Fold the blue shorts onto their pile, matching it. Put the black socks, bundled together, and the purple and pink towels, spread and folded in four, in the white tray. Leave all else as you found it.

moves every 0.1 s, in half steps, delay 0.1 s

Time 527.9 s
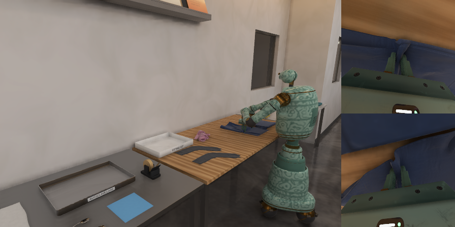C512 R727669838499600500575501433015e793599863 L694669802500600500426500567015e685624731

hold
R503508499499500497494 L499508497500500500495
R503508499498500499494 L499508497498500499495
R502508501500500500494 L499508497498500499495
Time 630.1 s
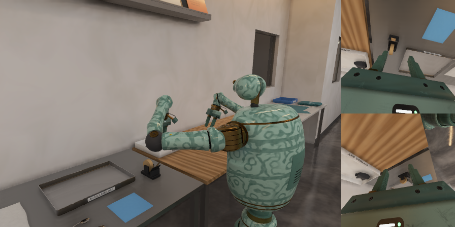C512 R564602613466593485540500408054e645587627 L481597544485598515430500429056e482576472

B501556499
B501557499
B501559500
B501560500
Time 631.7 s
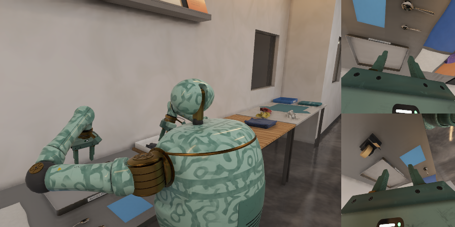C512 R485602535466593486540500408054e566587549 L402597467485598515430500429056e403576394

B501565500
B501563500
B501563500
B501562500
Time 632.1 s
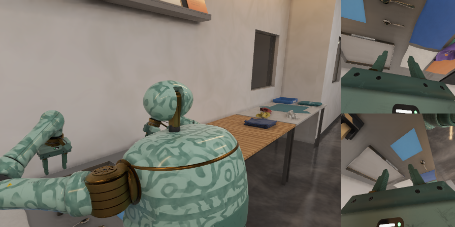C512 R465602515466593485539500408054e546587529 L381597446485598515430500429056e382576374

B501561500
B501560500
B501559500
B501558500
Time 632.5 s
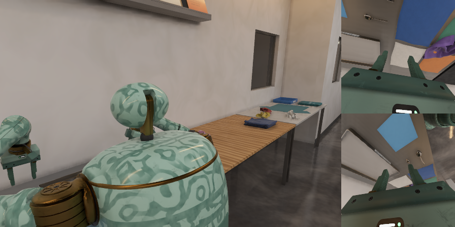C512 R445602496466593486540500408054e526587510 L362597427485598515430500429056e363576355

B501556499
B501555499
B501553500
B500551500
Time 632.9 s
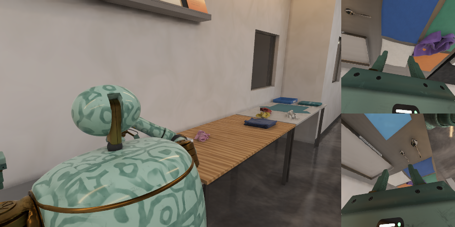C512 R428602479466593486539500408054e509587493 L344597411485598515430500429056e345576338

B500550500
B501548500
B501545500
B501543500
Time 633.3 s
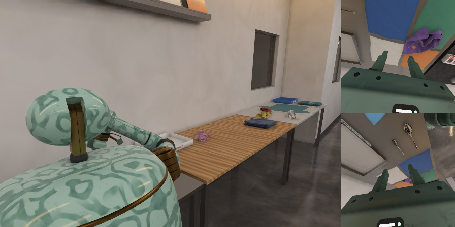C512 R412602464466593486539500408054e494587478 L329598395485598515430500429056e330576323

B501541500
B500538500
B500536500
B501534500
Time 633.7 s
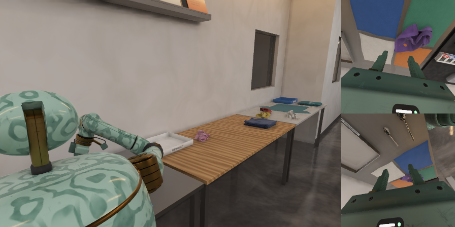C512 R400602452466593486539500408054e481587466 L317597383485598515430500429056e318576311

B501531500
B500528500
B500525500
B500522500
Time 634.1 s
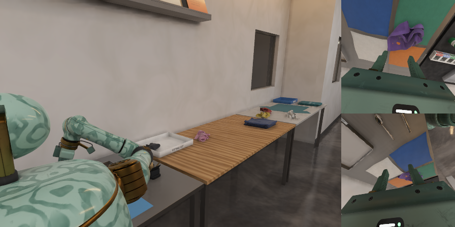C512 R391602443466593486539500408054e472587457 L308598374485598515430500429056e309576302

B500520500
B501517500
B501514500
B500512500
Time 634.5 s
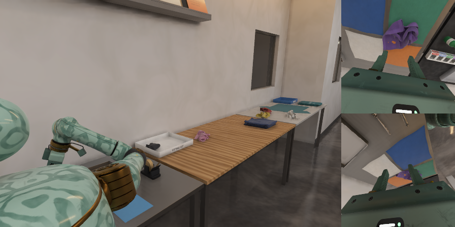C512 R385602438466593486539500408054e466587452 L302598369485598515430500429056e303576297

B500509500
B500506500
hold
hold
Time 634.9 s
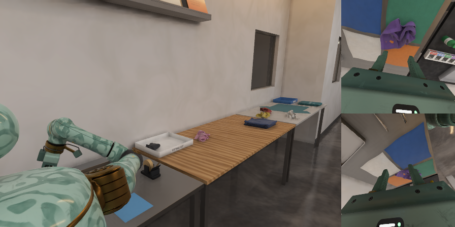C512 R383602436466593486539500408054e464587450 L300598367485598515430500429056e301576295

hold
hold
hold
L503518499498506499500
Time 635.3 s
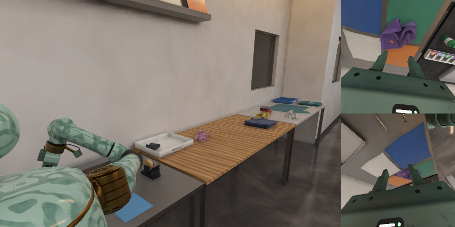C512 R383602436466593486539500408054e465587450 L300597367485598515430500429056e301576295

L505538498494514498497e501516492
L507560498493524495500
L508574496491530495500
L508582496491532495500
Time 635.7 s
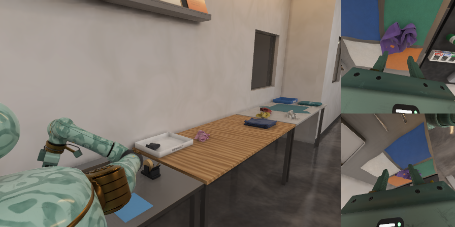C512 R383602436466593486539500408054e465587450 L301610367490599511419498442053e302583294

L510584497491532495496
L510582497491530495500e518562504
L508582496491532495500e521564505
L508582496491532495500e523560506
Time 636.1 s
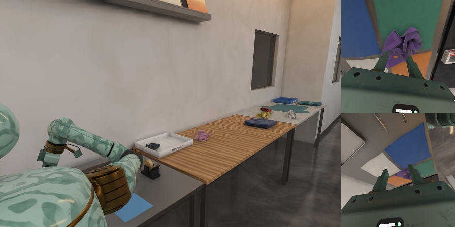C512 R383602436466593486539500408054e465587450 L303629366497600506407499464049e306597294

L508580496491530497500
L506562496492524497500
L505542498494516498497
L503520499498508499500
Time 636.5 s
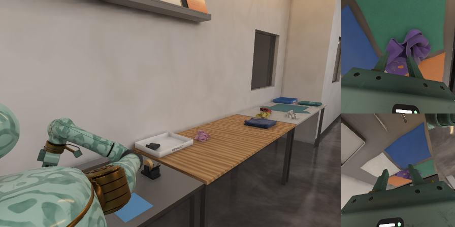C512 R383602436466593486539500408054e465587450 L304643366500600500402500482046e310606296

hold
hold
hold
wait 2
L497508503
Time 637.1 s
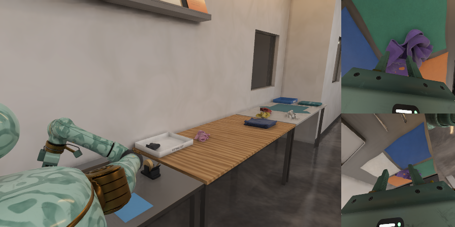C512 R383602436466593486539500408054e465587450 L304644366500600500402500483046e310606295

L493520508500500500497
L490532511
L490540511e519530513
L493546508e522534510
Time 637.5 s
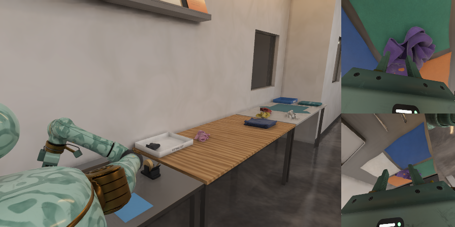C512 R383602436466593486539500408054e465587450 L302651368500600500402500483043e313611298

L496546505
L497546501
L500544500
L501536498
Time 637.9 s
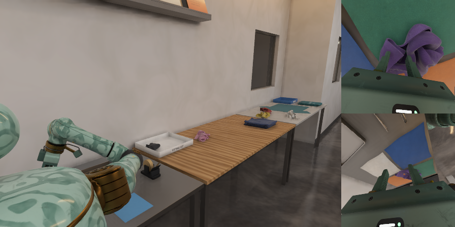C512 R383602436466593486539500408054e464587450 L301661368500600500402500483043e317616299

L501524498
L503512499500500500497
L502502501
hold
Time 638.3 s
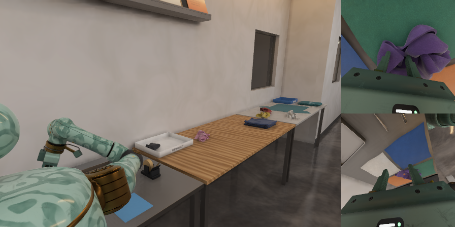C512 R383602436466593486539500408054e464587450 L301665368500600500402500483040e318618299

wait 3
L500498500501500503493
L503498499502500501490
L504500499500500500490
L504500499500500500490
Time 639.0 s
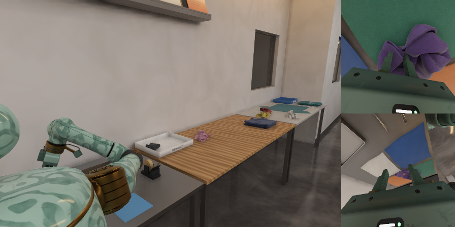C512 R383602436466593486539500408054e464587450 L302665368500600500402500483028e318618298

L504500499500500500490
L504500499500498500490
L504500501500500500491
L504498501500500500495
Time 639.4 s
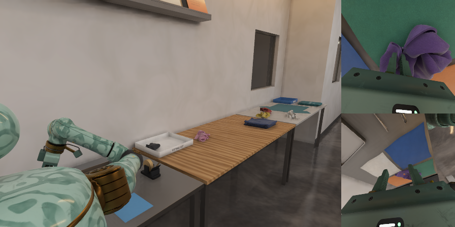C512 R383602436466593486539500408054e464587450 L302665368500600500402500482010e318618298

L504498499500500500495
hold
L503500499
hold
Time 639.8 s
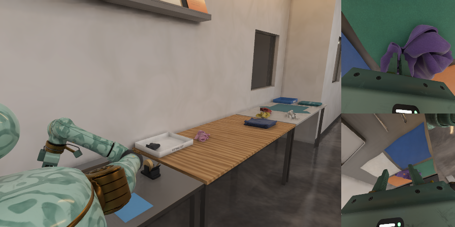C512 R383602436466593486539500408054e464587450 L303665369500600500402500482007e318618298

hold
L498486499
L494470500
L492454499
L490440499
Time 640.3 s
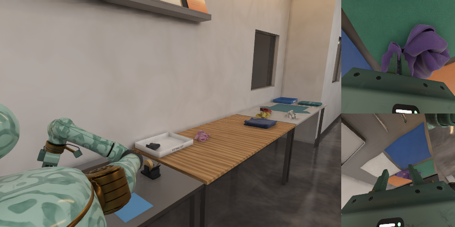C512 R383602436466593486539500408054e464587450 L302661369500600500402500482007e316615298

L489434500e480468508
L489436500
L491436501498500499500
L493438502
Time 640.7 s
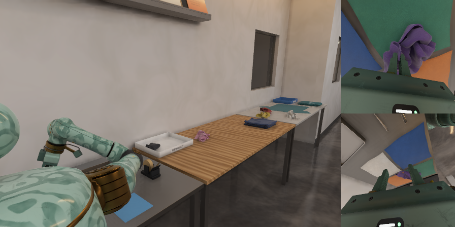C512 R383602436466593486539500408054e465587450 L300646369499600500402500482007e311607300

L492436504503500499500
L494434506506500500500
L494432506510500501500
L495432509510500501500e487470500
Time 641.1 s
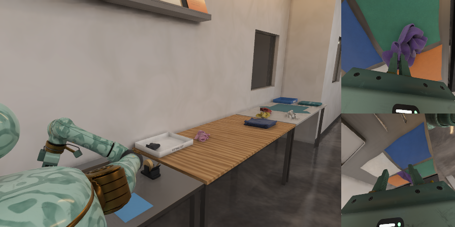C512 R383602436466593486539500408054e465587450 L298632370499600503402500482007e307598300

L495432509510500501500e490472503
L495432509512500502500
L493432508512500502500
L493434508510500501500
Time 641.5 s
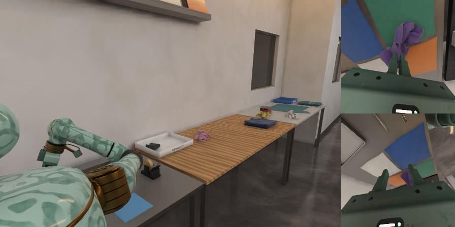C512 R383602436466593486539500408054e465587450 L297617372498599512402500482007e304591300

L495436509510500501500
L497436508512500502500
L498438506512500502500e495476502
L498440506513500500500e497482503
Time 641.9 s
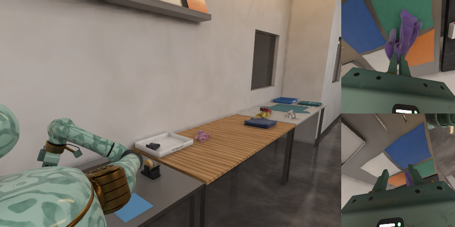C512 R383602436466593486539500408054e465587450 L296603374496598520402500482007e303584300

L498444506516502502500
L501446504520504503500
L504448506523506502500
L509448510525506502500
